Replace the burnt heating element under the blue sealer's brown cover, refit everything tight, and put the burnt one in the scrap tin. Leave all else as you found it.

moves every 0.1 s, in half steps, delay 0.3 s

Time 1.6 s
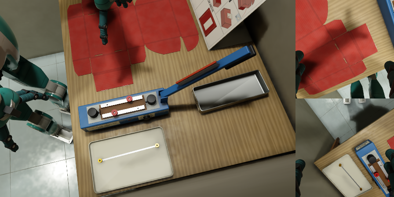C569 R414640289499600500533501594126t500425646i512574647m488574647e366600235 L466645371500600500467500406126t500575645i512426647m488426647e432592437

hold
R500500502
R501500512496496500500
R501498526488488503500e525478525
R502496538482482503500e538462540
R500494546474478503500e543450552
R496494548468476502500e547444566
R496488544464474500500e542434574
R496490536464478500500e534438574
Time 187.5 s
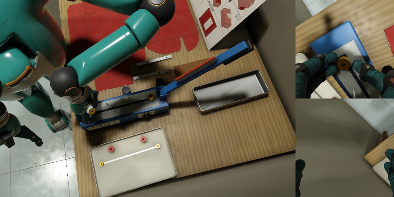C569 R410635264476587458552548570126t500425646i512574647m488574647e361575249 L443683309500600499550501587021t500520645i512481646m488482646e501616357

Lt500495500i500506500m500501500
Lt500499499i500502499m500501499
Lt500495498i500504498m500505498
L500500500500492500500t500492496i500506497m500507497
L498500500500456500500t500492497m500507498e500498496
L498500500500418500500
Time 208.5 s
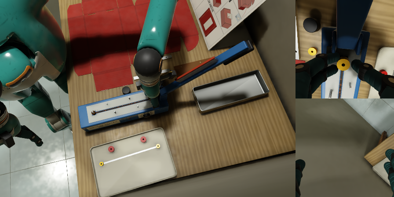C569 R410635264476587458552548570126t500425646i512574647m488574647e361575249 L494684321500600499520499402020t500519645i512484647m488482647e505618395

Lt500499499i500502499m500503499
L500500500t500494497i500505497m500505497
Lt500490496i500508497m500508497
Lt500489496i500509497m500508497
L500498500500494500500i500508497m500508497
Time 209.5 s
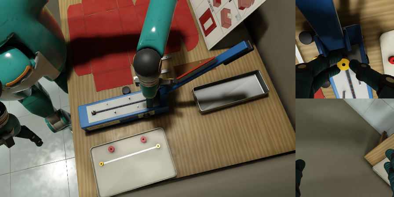C569 R410635264476587458552548570126t500425646i512574647m488574647e361575249 L494684321500600499513499401011t500515645i512487646m488486647e505617395

L502500502498402502500t500495498i500504499m500504498
L502500500500438500500t500498500i500501500m500502500
L502498500500482500500t500501500i500499500m500499500
L500500498500536500500t500502500i500498500m500498500
L500500498500580498500t500504500i500497500m500497500
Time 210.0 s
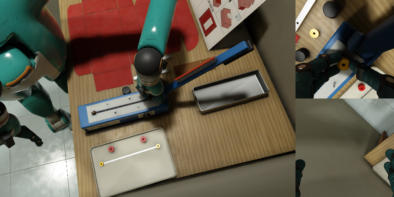C569 R410635264476587458552548570126t500425646i512574647m488574647e361575249 L495684321500600500582500443013t500516645i512487646m488485647e505619395

L500500498502600498500
L498502500502604498500t500501500i500499499e502490498
L496502500500604500500i500498499
L498500500500598500500t500496500i500504500m500506499
L498500500500564500500t500496500m500507499
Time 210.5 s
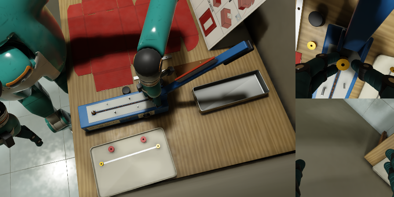C569 R410635264476587458552548570126t500425646i512574647m488574647e361575249 L495684321501600500530500404020t500519645i512484647m488482647e505618395

L498500500500518500500t500496500
L500500500500462500500t500499500i500501500m500501500
L502500500500420500500t500495498i500503498m500504498
L502500500500400502500t500492497i500505498m500507497
L502500500498396502500
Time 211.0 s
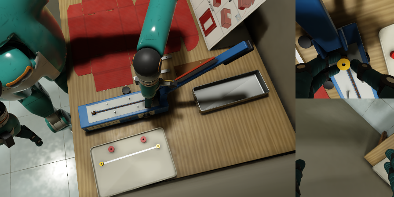C569 R410635264476587458552548570126t500425646i512574647m488574647e361575249 L494684321501600499495499400015t500517646i512486647m488485647e505617395

L502500500498396500500
L502500500500402500500t500495498i500503499m500506498
L502500500500438500500t500499499i500501499m500502499
L502500500500482500500t500501500i500499500m500499500
L500500500500536500500t500503500i500498500m500498500
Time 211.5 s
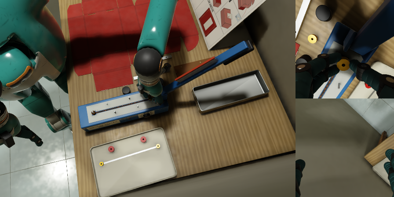C569 R410635264476587458552548570126t500425646i512574647m488574647e361575249 L495684321501600500577499436013t500516645i512486646m488484647e505619395

L500500498500580500500t500503500i500497500m500498500
L498500498500600500500i500498500e500490498
L498500498502604498500
L498498500502606498500i500499500
L496502500502598500500t500497500i500503500m500505499
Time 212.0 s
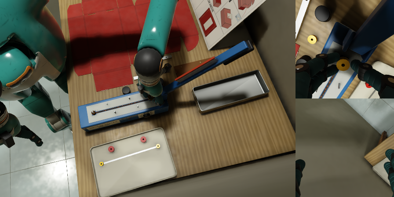C569 R410635264476587458552548570126t500425646i512574647m488574647e361575249 L495684321500600499548499412019t500519645i512483646m488482647e505618395

L498500500500562500500t500496500i500504500m500506499
L500500500500518500500t500496500i500504500
L502500502500464500500t500498500i500505500m500500501
L502500500498420500500t500501500i500505500m500499500
L502500500498400502500t500497499i500501499m500503499
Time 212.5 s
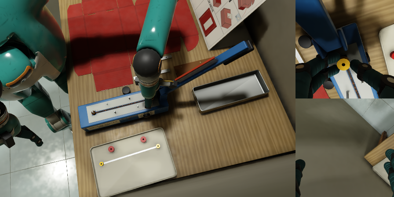C569 R410635264476587458552548570126t500425646i512574647m488574647e361575249 L494684321500600500484500401015t500517645i512485647m488485647e505617395

L502500500498396502500t500492497i500503498m500507497
L500500500500396502500t500489496i500504498m500510497
L500500500500402500500t500492497m500508497
L500500500500436500500t500498500i500501500m500503500
L500498498500482500500t500502500i500499500m500499500
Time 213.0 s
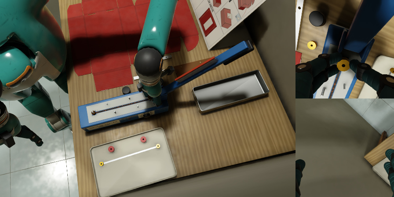C569 R410635264476587458552548570126t500425646i512574647m488574647e361575249 L495684321500600499557499418013t500515645i512487646m488484647e505618395

L500500498500538500500t500504500i500497500m500497500
L500500498500580500500t500504500i500497500m500497500e500490500
L498500498500600500500
L498500498500604498500t500501500
L498502500500604498500i500497500
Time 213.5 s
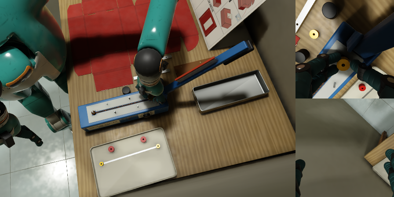C569 R410635264476587458552548570126t500425646i512574647m488574647e361575249 L495684321500600500570500428017t500518645i512485646m488482647e505619395

L498500500500596498500t500496500i500504500m500506499
L498500500502564500500t500495500m500507499
L500500500502520500500
L502500500500462500500t500501500i500501500m500505500
L502500500498418500500t500496499i500503499m500502499
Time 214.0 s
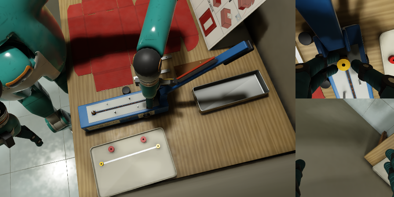C569 R410635264476587458552548570126t500425646i512574647m488574647e361575249 L494684321500600500484500401015t500517645i512485647m488485647e505617395

L502500500498400502500t500492497i500505498m500505498
L502500500498398502500t500490496i500507497m500507497
L502500502500396500500t500493497i500505498m500506497e502498500
L502498502500402500500t500495498i500504499m500505498
L502498500500438500500t500498500i500501500m500502500
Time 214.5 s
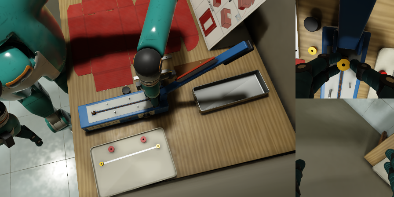C569 R410635264476587458552548570126t500425646i512574647m488574647e361575249 L495684321500600499549499413012t500515645i512487646m488485647e505618395

L502498500500482500500t500501500i500499500m500499500
L500500500500536500500t500503500i500498500m500498500
L500500498500580500500t500504500i500497500m500497500
L498500498500600500500i500497500
L498500500500604500500t500501500
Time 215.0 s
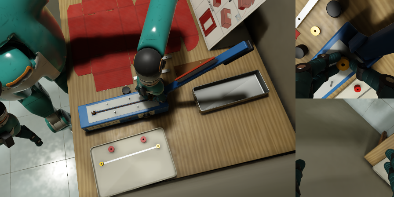C569 R410635264476587458552548570126t500425646i512574647m488574647e361575249 L495684321500600500576499435015t500517645i512485647m488484647e505618395

L498500500502604498500i500498500m500499500
L496500500502598498500t500496500i500505500m500506499
L496500498500564500500t500495500
L500500500500526500500t500495500i500505500m500506500
L502500500500506500500t500499500i500501500m500501500
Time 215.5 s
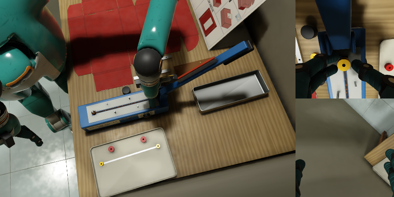C569 R410635264476587458552548570126t500425646i512574647m488574647e361575249 L494683321501600500493500400019t500518645i512483647m488482647e505618395

Lt500496498i500504498m500504498
Lt500491496i500507497m500506497
Lt500489495i500509496m500508496
L500500500500492500500i500508497m500508497
L502500500500458500500
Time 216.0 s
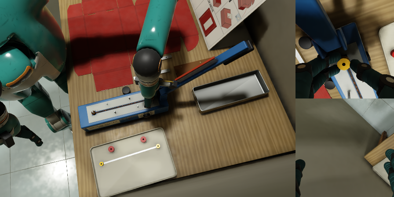C569 R410635264476587458552548570126t500425646i512574647m488574647e361575249 L494683321500600500481500402013t500516646i512486647m488486647e505618395

L502500500498420500500e500496502
L502498500498400500500t500493498i500505499m500505499
L504498502500396502500
L504500502500396502500
L502500502500402500500t500495498i500504498m500505498
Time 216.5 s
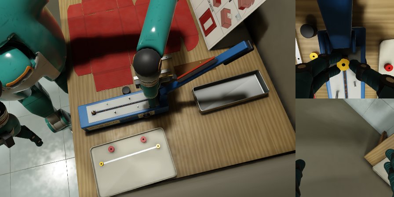C569 R410635264476587458552548570126t500425646i512574647m488574647e361575249 L494684321501600499531499405012t500515645i512487646m488486646e505617395

L502500502500436500500t500499499i500501499m500502499
L502500500500482500500t500501500i500499500m500500499
L500500500500538500500t500502500i500498500m500498500
L500500500500580500500t500504500i500497500m500497500
L498502500500600500500i500497500
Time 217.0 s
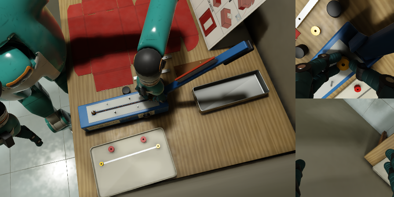C569 R410635264476587458552548570126t500425646i512574647m488574647e361575249 L495683321500600500583500444013t500515645i512486647m488485647e505618395

L498502498500604498500i500498500
L496500498500604498500i500498500
L496500498502598500500t500497501i500505500m500505500e500490498
L498500500502564500500t500496501
L500500500500518500500t500495500i500505500m500506500
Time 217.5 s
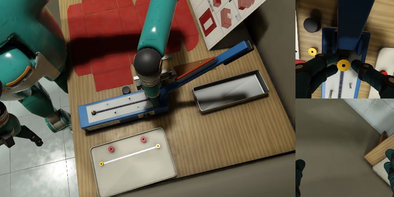C569 R410635264476587458552548570126t500425646i512574647m488574647e361575249 L495684321501600499520499402020t500519645i512483647m488481647e505618395

L500502500498462500500t500499499i500501499m500502499
L502500500498418500500t500495497i500504498m500504498
L502500500500400502500t500491496i500506497m500507497
L502500500500398502500i500506498
L502500502500396500500t500493498
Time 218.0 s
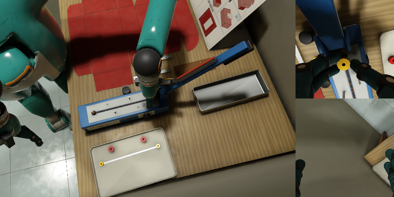C569 R410635264476587458552548570126t500425646i512574647m488574647e361575249 L494684321501600499503499400014t500517646i512486647m488485647e505617395

L502498502498402500500t500495499i500504499m500504499
L502500502498438500500t500498500i500501500m500501500
L502500500500482500500t500501500i500499500m500499500
L500500500502536500500t500502500i500498500m500498500
L500500498502580500500t500503499i500497499m500498499
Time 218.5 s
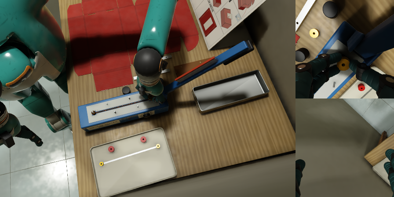C569 R410635264476587458552548570126t500425646i512574647m488574647e361575249 L495684321500600499582499443012t500515645i512487646m488485647e505618395

L500500498500600500500
L498500500500604498500i500499500
L498500500500604498500
L498500500500598500500t500498501i500502501m500503501e502490498
L498500500500564500500i500504501
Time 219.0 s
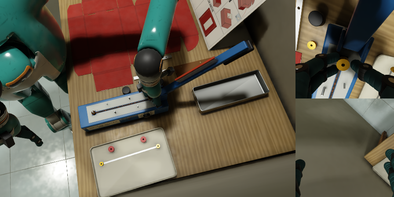C569 R410635264476587458552548570126t500425646i512574647m488574647e361575249 L495684321500600500529499404018t500518645i512483646m488483646e505618395

L498500500500520500500t500497501i500504500m500504500
L500498500500464500500t500501500i500505500m500506500
L502500500500418500500t500498499i500503499m500503499
L502500500500398500500t500493497i500504498m500505498
L502500500498396502500t500489496i500507497m500508496
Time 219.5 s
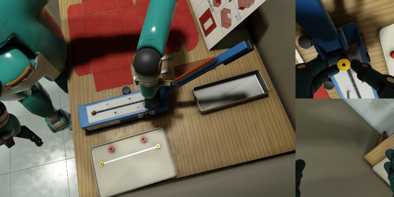C569 R410635264476587458552548570126t500425646i512574647m488574647e361575249 L494684321500600499494499400015t500518646i512486647m488485647e505617395

L502500500498396502500i500507497m500509496
L502498500500404500500t500494498i500504498m500505498
L502498500500438500500t500499500i500501500m500502500
L502500500500480500500t500502500i500499500m500499500
L500500500500536500500t500503500i500498500m500498500
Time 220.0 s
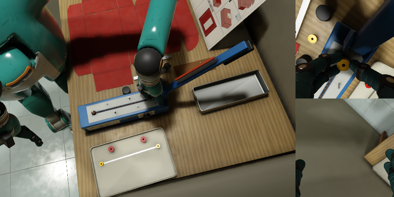C569 R410635264476587458552548570126t500425646i512574647m488574647e361575249 L495684321500600500577500436011t500515645i512488646m488486647e505618395

L500500498500580500500t500504500i500497500m500497500
L498500498500600500500m500498500
L498500498500604498500t500501500e500490498
L498500500502604498500t500499500
L498500500502598498500t500497500i500504500m500506499
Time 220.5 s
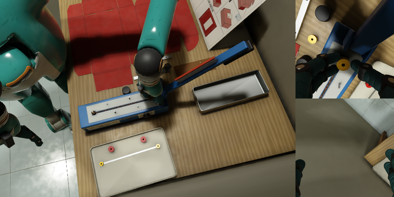C569 R410635264476587458552548570126t500425646i512574647m488574647e361575249 L495684321500600499556499417019t500519645i512484647m488482647e505618395

L496504500502564500500t500496500i500505500
L500500500500520500500t500496501i500505500m500506500
L502498500498464500500t500499499i500502499m500501499
L502500500498418502500t500495498i500505498m500504498
L502500500500398502500t500491496i500507497m500508497
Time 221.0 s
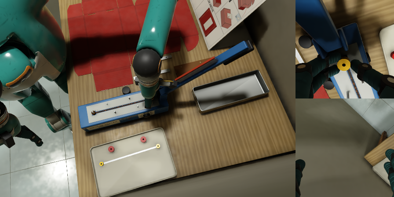C569 R410635264476587458552548570126t500425646i512574647m488574647e361575249 L494684321501600500483500401015t500517645i512486647m488485647e505617394

L502500500500396502500t500491496i500507497m500509497
L502500500498396500500t500495498i500504499m500506498
L502498500498402500500t500496499i500503499m500504499
L502498500500438500500t500499500i500501500m500502500
L502500500500482500500t500501500i500499500m500499500
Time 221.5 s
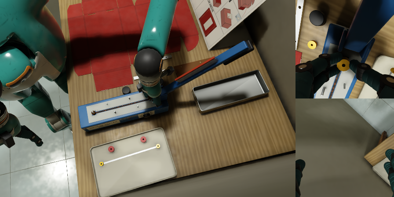C569 R410635264476587458552548570126t500425646i512574647m488574647e361575249 L495684321500600499565499424011t500515645i512488646m488486646e505618395

L500500498500536500500t500502500i500498500m500498500
L500500498500580500500t500503500i500497500m500497500
L498500498502600498500e502490496
L498500500502604498500t500501500m500499499
L498500500500604500500i500500499
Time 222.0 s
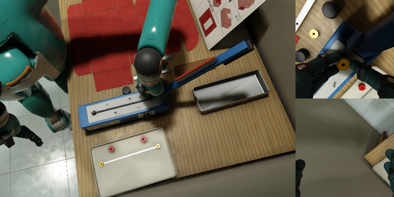C569 R410635264476587458552548570126t500425646i512574647m488574647e361575249 L495684321500600499563500423017t500518645i512485647m488483647e505619395

L498500500500598500500t500497501i500505500m500505500
L498500500500564500500t500496500
L498500500500526500500t500495500i500505500m500505500
Lt500498499i500502499m500502499
L500502500t500494497i500506497m500504498
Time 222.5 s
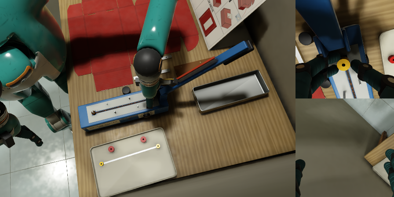C569 R410635264476587458552548570126t500425646i512574647m488574647e361575249 L494683321500600499484499401015t500517646i512486647m488484647e505617395

Lt500490496i500509496m500507497
Lt500489496m500508497
hold
hold
hold
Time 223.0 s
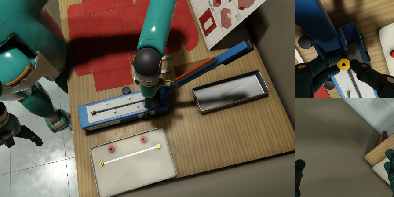C569 R410635264476587458552548570126t500425646i512574647m488574647e361575249 L494684321500600499482499402013t500516645i512487646m488485646e505617395

L500502500
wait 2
L500502500500458500500
L502500500500416500500
L502500500500398502500t500492497i500507498m500506498
L502500500500396502500t500493497i500506498m500505498
L502500502498396500500t500494497i500505498
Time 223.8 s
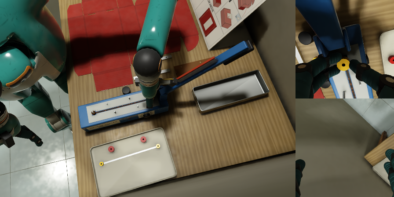C569 R410635264476587458552548570126t500425646i512574647m488574647e361575249 L494684321500600499513499401012t500515645i512487646m488486646e505618395

L502500502498404500500t500495498i500504499m500504499
L502500500500438500500t500498500i500501500m500501500
L502500500500482500500t500501500i500499500m500499500
L500500498500536500500t500502500i500498500m500498500
L500502498500580500500t500503500i500497500m500497500e500492498
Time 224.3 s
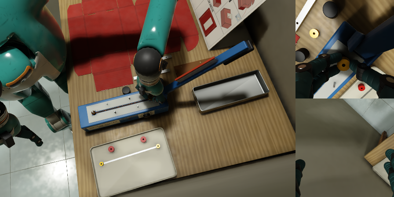C569 R410635264476587458552548570126t500425646i512574647m488574647e361575249 L495684321500600500582499443012t500516645i512487646m488485647e505619395

L498502498500600498500
L498500498500604498500
L496500500502604500500
L498500500502596500500t500496500i500504500m500505500
L500500500500562498500t500495500i500505500
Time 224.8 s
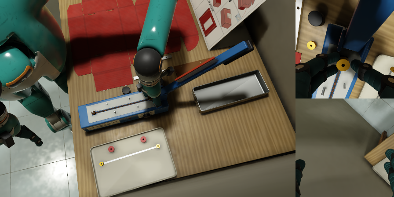C569 R410635264476587458552548570126t500425646i512574647m488574647e361575249 L494684321501600499538499408019t500519645i512484647m488482647e505618395

L500500500500520500500i500505500m500506500
L500500500500464500500t500498499i500502499m500502499
L502500500500420500500t500495498i500504498m500504498
L502500500498400502500t500492496i500506497m500506497
L502500500498396502500t500492497
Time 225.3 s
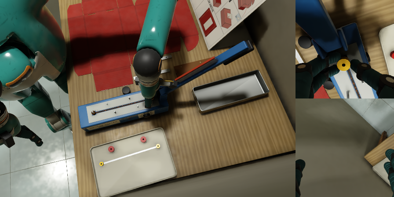C569 R410635264476587458552548570126t500425646i512574647m488574647e361575249 L494684321500600500487500401015t500517646i512486647m488485647e505617395

L502498502500396500500t500492497i500506498m500507498e500496500
L502498502500402500500t500494498i500505498m500505498
L500498500500436500500t500498500i500501500m500502500
L500500500500482500500t500501500i500499500m500499500
L500500498500538500500t500502500i500497500m500498500
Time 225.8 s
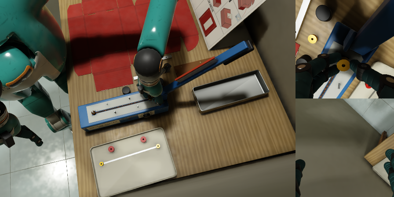C569 R410635264476587458552548570126t500425646i512574647m488574647e361575249 L495684321500600500571499430013t500516645i512486646m488485647e505618395

L500500498500580500500t500503500i500497500m500497500
L498500498500600500500
L498500500500604498500t500501500
L498500500500604498500i500498500
L498500500502598500500t500496500i500505500m500506500
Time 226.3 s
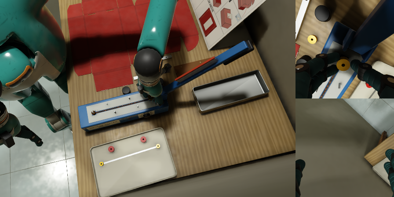C569 R410635264476587458552548570126t500425646i512574647m488574647e361575249 L495684321500600499556499417019t500518646i512483647m488482647e505618395

L498500500502564500500t500495500
L500500500500518500500t500495500i500506500m500507499
L500500500500462500500t500500499i500501500m500507500
L502500500500420500500t500496498i500504498m500504498
L502500500498400500500t500491496i500506497m500506497
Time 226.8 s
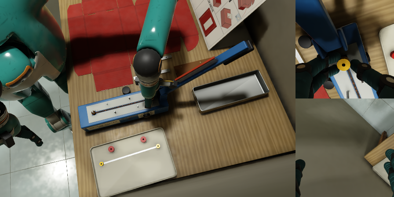C569 R410635264476587458552548570126t500425646i512574647m488574647e361575249 L494684321500600500483500401014t500516646i512485647m488485647e505618395

L502500500498396500500t500487495i500509496m500508496e500496502
L502500500498396502500i500508497
L502498502500402502500t500492497i500506498m500506498
L502498502500436500500t500498499i500502499m500502499
L502500500500480500500t500501500i500499500m500499500
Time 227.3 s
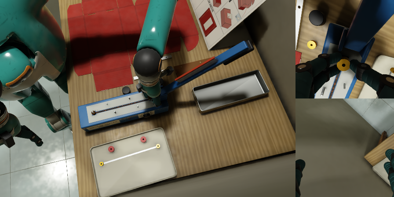C569 R410635264476587458552548570126t500425646i512574647m488574647e361575249 L495684321500600499564499423011t500515645i512487646m488486647e505618395

L500500500500536500500t500503500i500498500m500498500
L500500498500582500500t500504500i500497500m500497500
L498500498500602498500
L498500498502604498500t500501500i500498500
L498500500502604498500
